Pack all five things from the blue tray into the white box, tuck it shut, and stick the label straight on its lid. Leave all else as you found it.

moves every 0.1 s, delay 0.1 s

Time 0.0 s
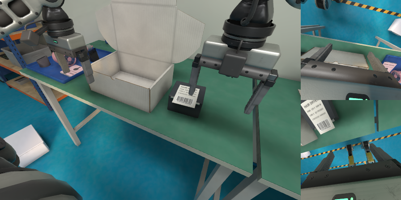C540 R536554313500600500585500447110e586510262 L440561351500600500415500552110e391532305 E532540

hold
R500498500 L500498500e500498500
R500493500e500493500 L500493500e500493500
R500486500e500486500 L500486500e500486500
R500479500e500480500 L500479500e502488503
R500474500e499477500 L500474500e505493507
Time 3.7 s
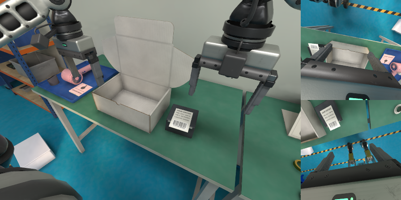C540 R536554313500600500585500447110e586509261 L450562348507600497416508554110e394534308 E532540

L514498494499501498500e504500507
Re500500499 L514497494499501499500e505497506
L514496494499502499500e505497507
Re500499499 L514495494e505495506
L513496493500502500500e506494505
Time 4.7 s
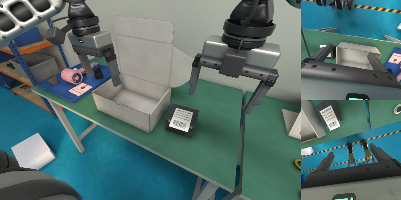C540 R536554313500600500585500447110e586510262 L464557341508600495418510557110e399529314 E532540

L505494494501500502500e504489502
L504494495501500502500e503489501
L503495495501499502500e502489500
L502495496e501490499
L501495496501499502500e501490499
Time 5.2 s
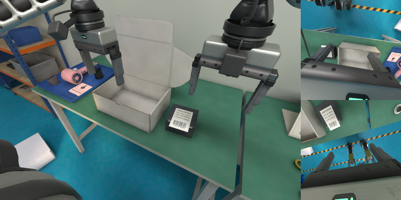C540 R536554313500600500585500447110e586510262 L466554338504600497418505556110e400523315 E532540

L500495496501498502500e501491499
L499496497501498502500e501493499
L499497498e500493498
L499497498501499501500e500494498
L499497498501499501500e500494498
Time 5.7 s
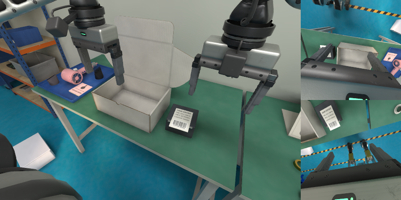C540 R536554313500600500585500447110e586510262 L466552336502600499416502554110e400519314 E532540

L499498498500499501500e500496499
L499499499500499501500e500497499
hold
L500499500
hold
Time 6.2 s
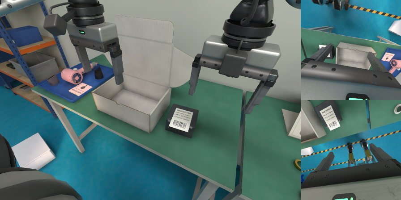C540 R536554313500600500585500447110e586510261 L466551336500600500415500553110e400517313 E532540

hold
hold
B496500505
B487500515
B476499529
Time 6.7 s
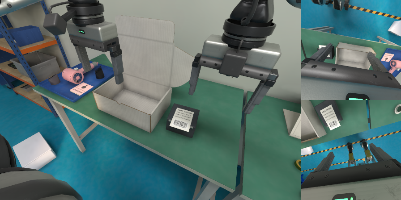C540 R536554313500600500585500447110e586510261 L466551335500600500415500553110e400517313 E532540

L497499498 B465499542
R498499499 B456498553
B449497561
B444496568
B440496572
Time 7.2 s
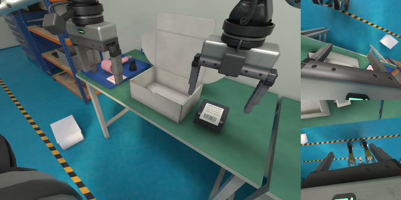C540 R536554313500600500585500447110e586510261 L465551335500600500415500553110e400517313 E532540

L499500499500499500500 B440496573
R499500500 B442496571
R500500500 L501500500 B445497566
B451497559
R501500500 B459498550
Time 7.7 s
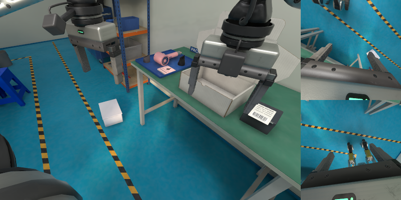C540 R536554313500600500585500447110e586510262 L465551336500600500415500552110e401518313 E532540

B468499539
R502501501 B479499526
L502500501 B491499513
R503501501 L503500501500501500500 B501500506
L503501502 B511501510
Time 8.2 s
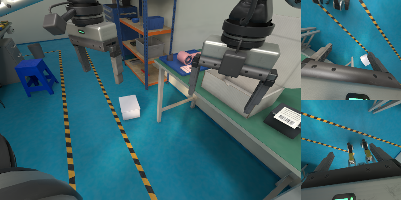C540 R536554313500600500585500447110e586510262 L466551335500600500415500553110e400517314 E532540

B520501522
R499500501 L499501501 B528501533
B536501543
B544502551
B551503559
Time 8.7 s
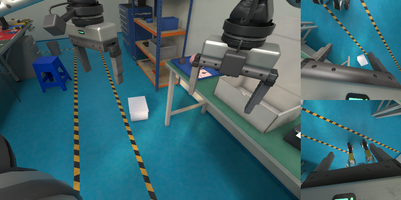C540 R536554313500600500585500447110e586510262 L466551335500600500415500553110e400518314 E532540

R499501502 L499500501 B556503565
L499500501 B560504570
L499500500500499500500 B563505574
B566505577
B567505578
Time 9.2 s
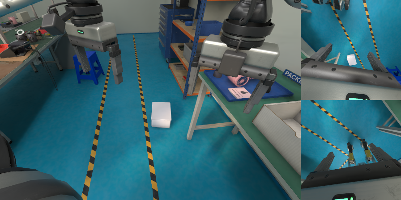C540 R536554313500600500585500447110e586510262 L465551335500600500415500552110e400518313 E532540

B566505577
B564504575
B562504572
L500500500 B558504567
B552503561
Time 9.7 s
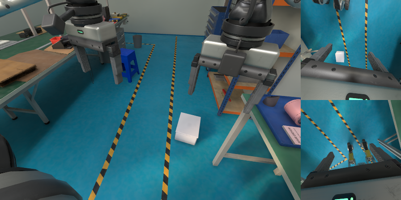C540 R536554313500600500585500447110e585510262 L465551335500600500415500552110e400518313 E532540

B545502554
B539502545
L500500499 B531501536
R500500499 L501500500 B522501526
B513500516
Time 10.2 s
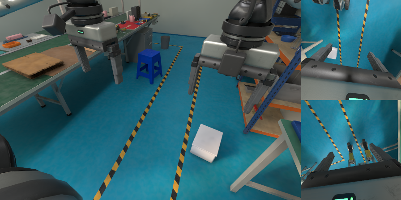C540 R536554313500600500585500447110e586510261 L465551335500600500415500552110e400517313 E532540

R501499498 L500499499500501500500
B502500496
B503500489
B505500482
B507500476
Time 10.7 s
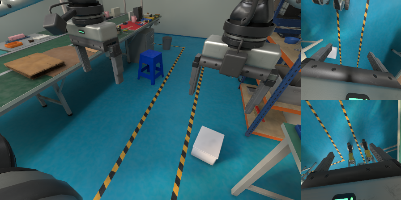C540 R536554313500600500585500447110e586510261 L466551336500600500415500553110e400517313 E532540

L501500499 B509500469
L501500500 B511499463
R501500500 B513499456
B514499450
L501500500 B516499445
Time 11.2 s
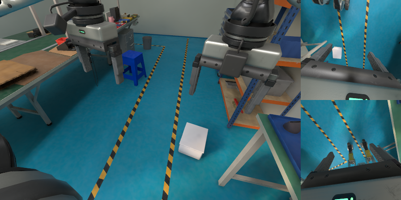C540 R536554312500600500585500447110e586510261 L466551336500600500415500553110e401517313 E532540

B517499441
B518499436
B519499431
B520499427
B521499425
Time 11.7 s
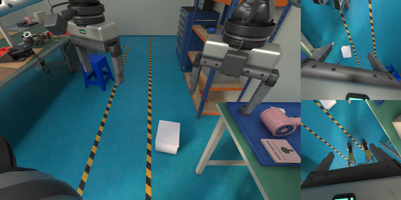C540 R536554312500600500585500447110e586510261 L466551336500600500415500553110e401517313 E532540

B522498422
B523498420
L501500500 B523498419
R501500500 B523499418
B523499417
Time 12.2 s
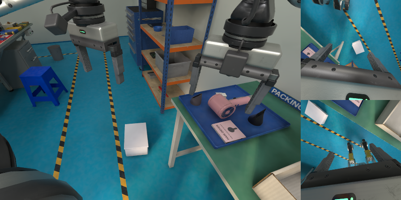C540 R537554312500600500585500447110e586510261 L466551336500600500415500553110e401517313 E532540

B523498418
B523498419
R500500499 B523498420
B522498422
B521499425
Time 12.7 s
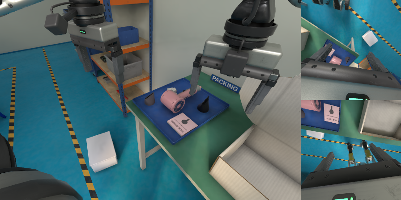C540 R537554312500600500585500447110e587510261 L466551336500600500415500553110e401517313 E532540

B520499428
B519499432
B518499437
B517499441
B515499446
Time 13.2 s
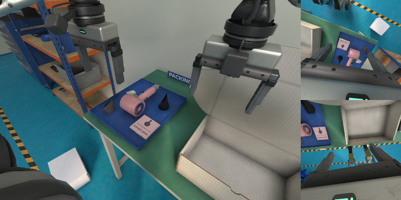C540 R537554312500600500585500447110e586510261 L466551336500600500415500553110e401517313 E532540

B513499451
L499500499 B512499457
R499500500 B511500464
B509500471
B506500477
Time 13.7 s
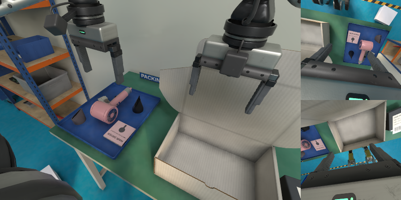C540 R536554312500600500585500447110e586510261 L466551335500600500415500553110e400517313 E532540

B504500483
R499499500 L499499499 B503500490
hold
hold
hold
